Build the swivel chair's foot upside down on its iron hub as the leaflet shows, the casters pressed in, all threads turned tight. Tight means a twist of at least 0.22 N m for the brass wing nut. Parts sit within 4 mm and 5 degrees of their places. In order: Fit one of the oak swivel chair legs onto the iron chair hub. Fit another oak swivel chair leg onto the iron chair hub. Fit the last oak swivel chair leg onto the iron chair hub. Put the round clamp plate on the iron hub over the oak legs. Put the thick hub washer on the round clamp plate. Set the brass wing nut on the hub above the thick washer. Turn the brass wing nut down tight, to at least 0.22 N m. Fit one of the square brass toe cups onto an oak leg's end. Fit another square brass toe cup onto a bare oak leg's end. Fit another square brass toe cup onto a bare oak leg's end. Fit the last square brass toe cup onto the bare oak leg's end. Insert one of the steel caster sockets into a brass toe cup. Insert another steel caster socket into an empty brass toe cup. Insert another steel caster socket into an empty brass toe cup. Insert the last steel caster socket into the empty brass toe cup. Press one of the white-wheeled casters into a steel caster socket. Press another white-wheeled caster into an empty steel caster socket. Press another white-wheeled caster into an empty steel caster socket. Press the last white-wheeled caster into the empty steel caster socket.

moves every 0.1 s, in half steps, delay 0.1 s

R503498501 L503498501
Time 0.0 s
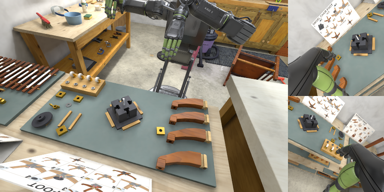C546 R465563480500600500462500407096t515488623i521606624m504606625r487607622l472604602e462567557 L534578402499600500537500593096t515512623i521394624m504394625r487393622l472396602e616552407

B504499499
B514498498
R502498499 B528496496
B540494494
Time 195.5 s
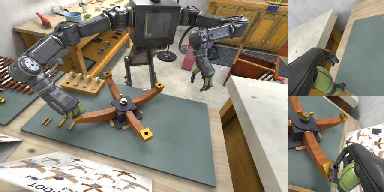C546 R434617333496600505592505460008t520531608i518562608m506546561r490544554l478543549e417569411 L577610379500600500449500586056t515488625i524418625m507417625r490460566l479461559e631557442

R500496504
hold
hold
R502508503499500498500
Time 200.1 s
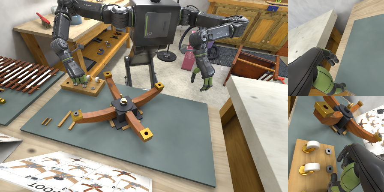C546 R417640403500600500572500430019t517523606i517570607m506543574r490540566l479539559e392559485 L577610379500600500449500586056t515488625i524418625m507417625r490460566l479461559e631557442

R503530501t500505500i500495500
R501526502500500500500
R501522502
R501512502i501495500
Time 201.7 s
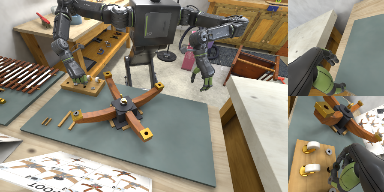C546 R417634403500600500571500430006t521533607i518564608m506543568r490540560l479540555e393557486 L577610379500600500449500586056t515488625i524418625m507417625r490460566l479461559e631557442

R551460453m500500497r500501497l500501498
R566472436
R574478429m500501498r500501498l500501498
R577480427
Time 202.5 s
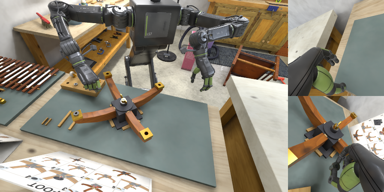C546 R447624374500600501571501430006t521533607i517565608m506545563r490542556l478542551e392562453 L577610379500600500449500586056t515488625i524418625m507417625r490460566l479461559e631557442

R574478429
R576478430
R576478430
R575480428
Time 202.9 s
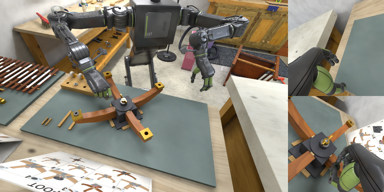C546 R463620358500600501571501430007t521533607i517565608m506545563r490542556l478542551e400568433 L577610379500600500449500586056t515488625i524418625m507417625r490460566l479461559e631557442

R575480428e556512410
R575480428
R576478430
R576480430t499527479r500501500
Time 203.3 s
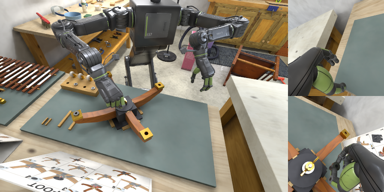C546 R479616341500600501571501430007t521533607i517565608m506545563r490542556l478542551e413570414 L577610379500600500449500586056t515488625i524418625m507417625r490460566l479461559e631558442

R575480428
R575480428
R576480430
R575480431e599490444
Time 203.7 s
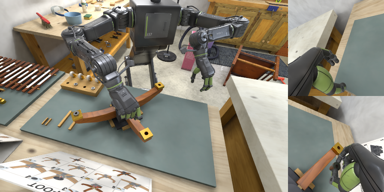C546 R495613325500600501571501430007t518534607i517565608m506545563r490543556l478542551e431571400 L577610379500600500449500586056t515488625i524418625m507417625r490460566l479461559e631558442

R571482433e604484451
R557490447
R538498464
R517500482
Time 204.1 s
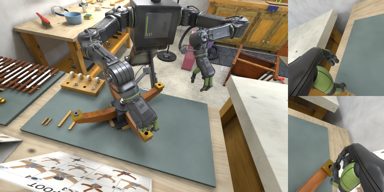C546 R507611313499600501571501430006t517534606i517566608m506545563r490543556l478542551e450569392 L577610379500600500449500586056t515488625i524418625m507417625r490460566l479461559e631557442

R505498497
hold
hold
hold
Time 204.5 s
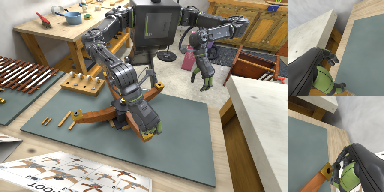C546 R508611313499600500571500430006t517534606i517566608m506545563r490543556l478542551e451569392 L577610379500600500449500586056t515488625i524418625m507417625r490460566l479461559e631557442

hold
R499498503
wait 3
R495502503501500497500
R493508504503500493500
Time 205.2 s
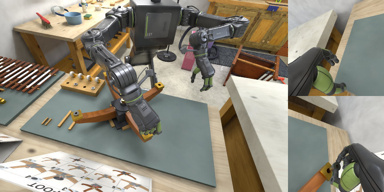C546 R508611313500600500571500430006t517534606i517566608m506545563r490543556l478542551e450569392 L577610379500600500449500586056t515488625i524418625m507417625r490460566l479461559e631557442

R495512503
R498512504501500497500i508467474
R500508504
R500506504
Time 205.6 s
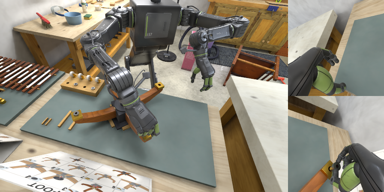C546 R507615313503600501571499430006t517534606i518566608m506545563r490543556l478542551e449571393 L577610379500600500449500586056t515488625i524418625m507417625r490460566l479461559e631557442

R501508502
R501510502
hold
R500500504
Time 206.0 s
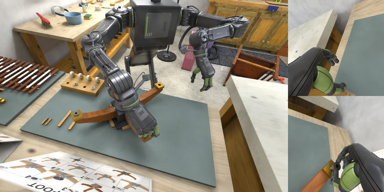C546 R507617313503600501571499430006t517534606i518566608m506545563r490543556l478542551e450572393 L577610379500600500449500586056t515488625i524418625m507417625r490460566l479461559e631557442

hold
hold
R499510503
R499520503497500499500
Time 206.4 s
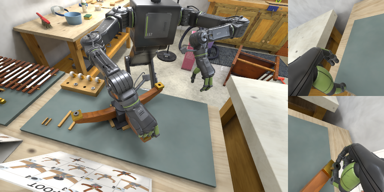C546 R507617313503600501571499430006t517534606i518566608m506545563r490543556l478542551e450573393 L577610379500600500449500586056t515488625i524418625m507417625r490460566l479461559e631557442

R499522503
R499514503t502521486i506472482
Rt501508496i502489496
Rt501499500i500501500
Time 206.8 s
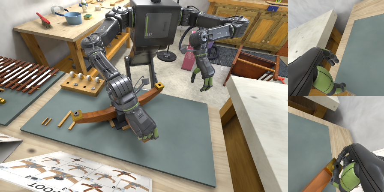C546 R507621313503600500571498430007t517533606i518565609m506545563r490543556l478542551e449575393 L577610379500600500449500586056t515488625i524418625m507417625r490460566l479461559e631557442

Rt500497501i499504500
Rt500495501i499506500
Rt499488502i499509500m500499505r500499502l501498503
Rt500486501i499508499m500500506r500498506l500499503
Rt500487501i499506499m500500506r500499504l501498506
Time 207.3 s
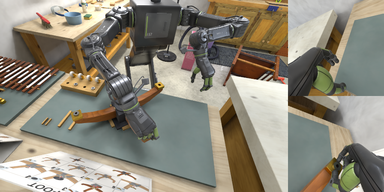C546 R507621313503600500571498430018t516526607i517573608m506544566r490542557l478541552e449575393 L577610379500600500449500586056t515488625i524418625m507417625r490460566l479461559e631557442

R499496503t500492499i500499500m500500505l500499504
R497474507t500500499i500497500m500499505r500500502
R488454515t500505499i500495500m500499504r500499505l501499503
R462462536500504500500t500510498i501493498m500499501r500499504l501500502
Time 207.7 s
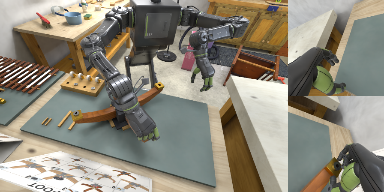C546 R506618313503600500571498430026t516518607i516574608m506544573r490541562l478540557e447573394 L577610379500600500449500586056t515488625i524418625m507417625r490460566l479461559e631557442

R433484559501508502500t502521494i503483493m500500497r501500500l501500499e408490537
R420498572501510502500t500502499i501496499m500500501r500500501l500500501e398492548
R420500575500508500500t501509497i502491497m500500499r500500499l500500499e402496558
R420504572500508500500t499490503i498510504m500500502r500500502l500500502e411494561
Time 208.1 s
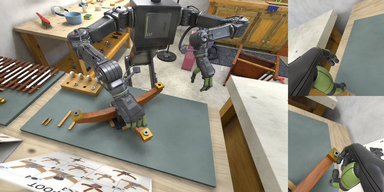C546 R493615326503600500567498426008t517530604i518563604m506543573r490540565l479539558e425571404 L577610379500600500449500586056t515488625i524418625m507417625r490460566l479461559e631558442

R422502571501508502500m500500501e420494565
R423500573501510502500i498509503
R423500573503510501500
R422498571503508501500
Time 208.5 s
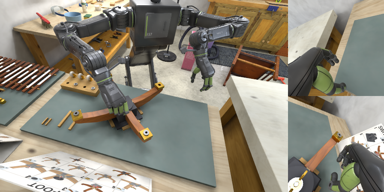C546 R475616341502600499562498421019t516523606i517571607m506543574r490540566l479539560e408570419 L577610379500600500449500586056t515488625i524418625m507417625r490460566l479461559e631557442

R422498571501508502500
R422498571501508502500
R422498571500508500500
R422496571500508500500
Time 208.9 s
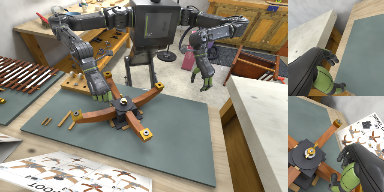C546 R458616356502600500556499417019t517523606i517571607m506543574r490541566l479539560e397566439 L577610379500600500449500586056t515488625i524418625m507417625r490460566l479461559e631557442

R423496573501510502500
R424498570501510502500
R424500570501508502500e482482599
R424504570501508502500e492482595
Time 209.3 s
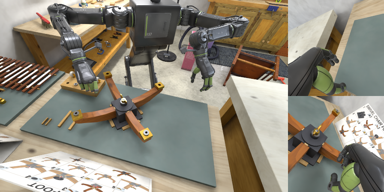C546 R441616371501600499550499414019t517523606i517571607m506543574r490541566l479539560e391560460 L577610379500600500449500586056t515488625i524418625m507417625r490460566l479461559e631558442

R424510570502508499500e498482594
R425520569501508502500e504484588
R428530565501508502500
R429540564500508500500
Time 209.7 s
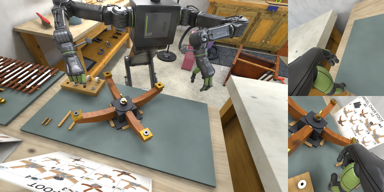C546 R424620386500600499545499411019t517523606i517571607m506543574r490541566l479539560e392557480 L577610379500600500449500586056t515488625i524418625m507417625r490460566l479461559e631557442

R430546561500508500500
R432548560501508502500
R433546559501508502500
R446538549498506501500
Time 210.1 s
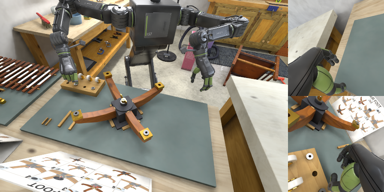C546 R409631400500600500540500408019t517523606i517571607m506543574r490541566l479539560e394557492 L577610379500600500449500586056t515488625i524418625m507417625r490460566l479461559e631558442

R460528535498506501500
R480514520
R494504509
R500498500
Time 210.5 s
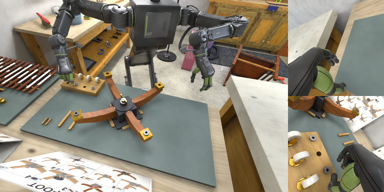C546 R402636407500600499536499407019t517523606i517571607m506543574r490541566l479539560e396559497 L577610380500600500449500586056t515488625i524418625m507417625r490460566l479461559e631557442

hold
hold
hold
hold
R504498500
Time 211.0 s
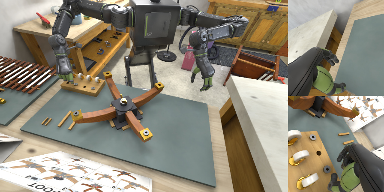C546 R401636406500600499537499407019t517523606i517571607m506543574r490541566l479539560e396559496 L577610379500600500449500586056t515488625i524418625m507417625r490460566l479461559e631557442

hold
hold
hold
R505512504501500502500e499508498
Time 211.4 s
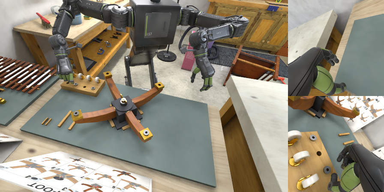C546 R402636406500600499537499407019t517523606i517571607m506543574r490541566l479539560e396559496 L577610379500600500449500586056t515488625i524418625m507417625r490460566l479461559e631557442

R507528507
R507534507
R503532505t501505500i501495500
R504528502
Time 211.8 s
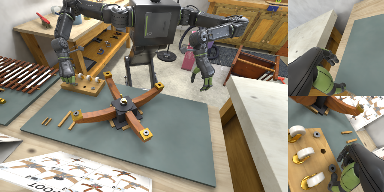C546 R403643407499600500537500407018t517524606i517570608m506543574r490541566l479539560e395561495 L577610379500600500449500586056t515488625i524418625m507417625r490460566l479461559e631557442

R503522501i501495500
R503512501i500495500
Rt500501500i500495500
Rt500502500i500495500
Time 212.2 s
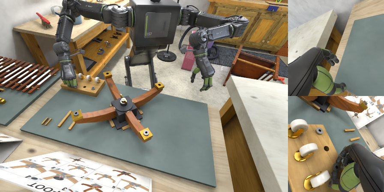C546 R403647407499600500537500407011t517528606i518564608m506543574r490541566l479539560e395562494 L577610379500600500449500586056t515488625i524418625m507417625r490460566l479461559e631557442

Rt500503500i500501500
Rt500504498i501495497
Rt502517492i504483490m500500498r500500498l500500498
R501496502t504527484i506474481m500500497r500500497
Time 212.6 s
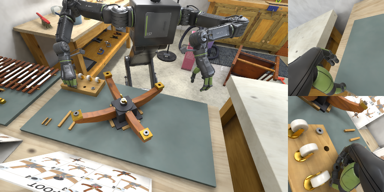C546 R403647407499600500537500407008t517530606i518562607m506543573r490541566l479539559e395562494 L577610379500600500449500586056t515488625i524418625m507417625r490460566l479461559e631557442

R501492502t505530481i507472479m500500497l501500497
R501472502t505531479i507471478m500500497r500500497
R503452501t505532478m500500497r500500497l501501497
R506438501500498500500m500500497
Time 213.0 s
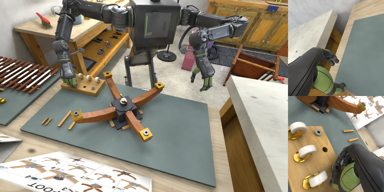C546 R403642407499600500537500407007t517531607i518563608m506544569r491540562l479539556e395560496 L577610379500600500449500586056t515488625i524418625m507417625r490460566l479461559e631557442

R508430502502496499500i507470477m500500497r499500497l500500498
R522422500502492499500m500500497l500500498
R535416499500486500500m500500497r500501497l500500498
R549412499500480500500
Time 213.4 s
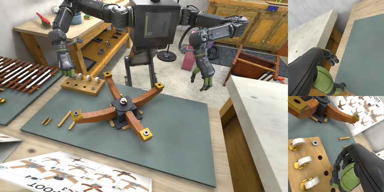C546 R407625407500600500542500409007t517531607i518563608m506544565r490541559l479540553e397556499 L577610379500600500449500586056t515488625i524418625m507417625r490460566l479461559e631557442

R559416500500474500500t505530477m500501498r500501498l500501498
R573432499500468500500
R582450498500464500500
R584470498500464500500m500501499r500501499l500501499
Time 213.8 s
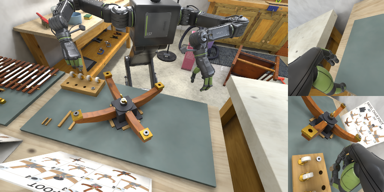C546 R421611407499600500561501421007t517532607i518563608m506545564r490541557l478541551e397554497 L577610380500600500449500586056t515488625i524418625m507417625r490460566l479461559e631557442

R584486498501464497500
R584496498501464497500
R584498498499464498500e484518446
R585498500499462498500
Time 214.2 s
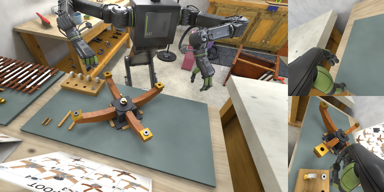C546 R440609406500600500580500440008t517532607i518564608m506545563r490542556l478542551e393556488 L577610379500600500449500586056t515488625i524418625m507417625r490460566l479461559e631557442

R583498500499464498500
R567504500500472500500
R545508500500482500500
R523506502
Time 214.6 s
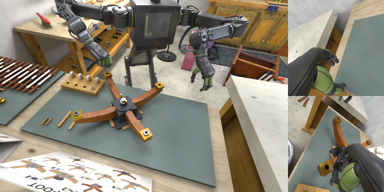C546 R454610405500600500591500459008t517532607i518564608m506545563r490542556l478542551e391558476 L577610379500600500449500586056t515488625i524418625m507417625r490460566l479461559e631558442

R507500503499498498500
hold
hold
R501508502503500505500
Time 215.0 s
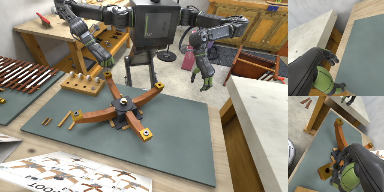C546 R454610406500600499592499460008t517532607i518564608m506545563r490542556l478542551e391558475 L577610379500600500449500586056t515488625i524418625m507417625r490460566l479461559e631558442

R501516502504500510500
R503518501504500510500
R503516501502500506500
R501510502500500504500
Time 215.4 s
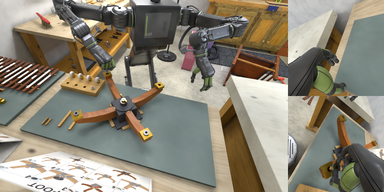C546 R454614406494600502591506460008t517532607i518564608m506545563r490542556l478542551e391558472 L577610379500600500449500586056t515488625i524418625m507417625r490460566l479461559e631558442

R500506504
R502508503
R501512502
hold
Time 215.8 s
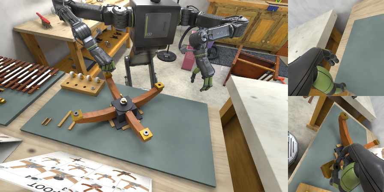C546 R454617406493600502591507460008t517532607i518564608m506545563r490542556l478542551e391557471 L577610379500600500449500586056t515488625i524418625m507417625r490460566l479461559e631558442

hold
R501498502
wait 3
R501510502
R501520502
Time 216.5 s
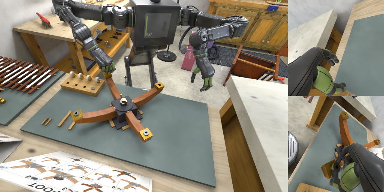C546 R454618406493600502591507460008t517532607i518564608m506545563r490542556l478542551e391557471 L577610379500600500449500586056t515488625i524418625m507417625r490460566l479461559e631558442

R501520502
R501512502t505525485i505475484
R501506502t502509495i502490496
Rt500499500i500501500
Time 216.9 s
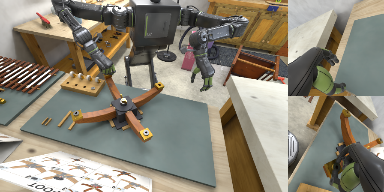C546 R454621406494600502591507460008t517532607i518563608m506545563r490542556l478542551e391557471 L577610379500600500449500586056t515488625i524418625m507417625r490460566l479461559e631558442

Rt499497500i499504500
Rt499495500i499506500
Rt499490500i498511501m500499505r500500503l500498504
R501500502498500501500i498511501m500498507r500499504l500499503
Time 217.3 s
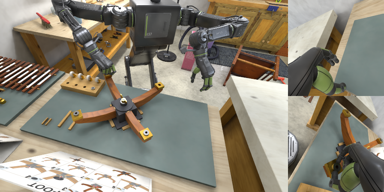C546 R454622406494600502591507460016t516526607i518567607m506545564r490542557l478541552e391557471 L577610379500600500449500586056t515488625i524418625m507417625r490460566l479461559e631558442

Rt500496499i498510501m500498507r500498507l501498506
R500498500t501501499m500500506
R494482499m500500504r500500504l500500503
R482468495500498500500m500500503r500500502l500500502
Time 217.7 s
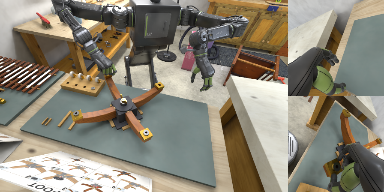C546 R453620405493600501591507460023t517522606i516576608m506544572r490540564l479539557e391557472 L577610379500600500449500586056t515488625i524418625m507417625r490460566l479461559e631558442

R453472485500496496500i500497500r500500502l500500502
R426488476498494494500i501495500e499510524
R415510474498494494500i501495500
R421532477498494494500r500500501
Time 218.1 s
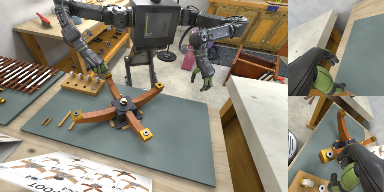C546 R439618401497600500593502463020t517523606i517572608m506543574r490540565l478539559e391558475 L577610379500600500449500586056t515488625i524418625m507417625r490460566l479461559e631558442

R444558483500496496500
R471576492
R489572498500500500500
R497554499
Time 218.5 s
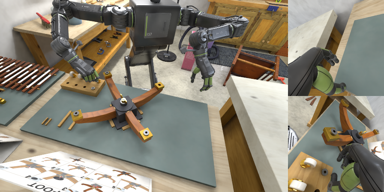C546 R431633399500600500594500465019t517523606i517571608m506543574r490540566l478539559e391560471 L577610379500600500449500586056t515488625i524418625m507417625r490460566l479461559e631558442

R501528502
hold
hold
hold
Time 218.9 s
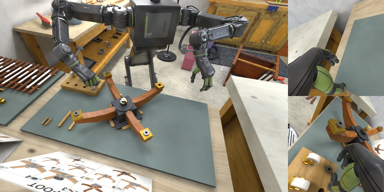C546 R431637399500600500594500465019t517523606i517571608m506543574r490540566l478539559e391560470 L577610379500600500449500586056t515488625i524418625m507417625r490460566l479461559e631558442

R502512503
R502528503
R502532503
R502528503t500503500i500495500
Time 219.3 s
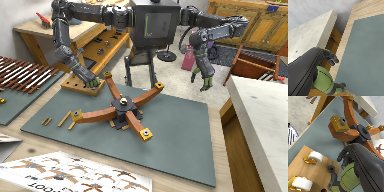C546 R431642399500600500594500465019t517523606i517571608m506543574r490540566l478539559e391561468 L577610379500600500449500586056t515488625i524418625m507417625r490460566l479461559e631558442

R502526503
R501522502t500503500i500495500
R501512502t501503500i501495500
Ri501495500
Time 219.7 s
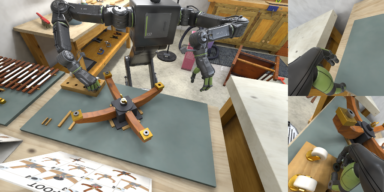C546 R431647399500600500594500465013t517526606i517566608m506543574r490540566l478539559e391561466 L577610379500600500449500586056t515488625i524418625m507417625r490460566l479461559e631558442

Rt501503500i501495500
Rt500503500i499500500
Rt500501500i500499499
Rt500511495i502488493m500500499r500500499l500500499
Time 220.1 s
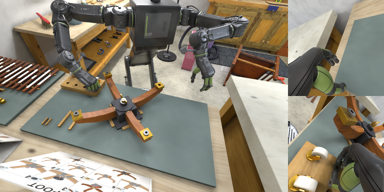C546 R431647399500600500594500465010t518529607i518564608m506543574r490540566l478539559e391561466 L577610379500600500449500586056t515488625i524418625m507417625r490460566l479461559e631558442

R501496502t502522488i505477485m500500497r500500497l501500497
R501490502t504530481i507472479
R501470502m500500497r500500497
R501450502t505531479i507471478m500500497r500500497l500500498
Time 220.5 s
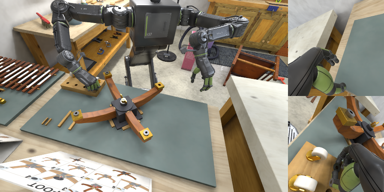C546 R431644399500600500594500465008t516530607i518562607m506543571r491540563l479539557e391561467 L577610379500600500449500586056t515488625i524418625m507417625r490460566l479461559e631558442

R506432501m500500497l500500498
R507420500498498501500t505531478i507470477m500500497r500500497l500501498e501498528
R514408500500496500500
R523400499500492500500m500500497r499500497l500501498
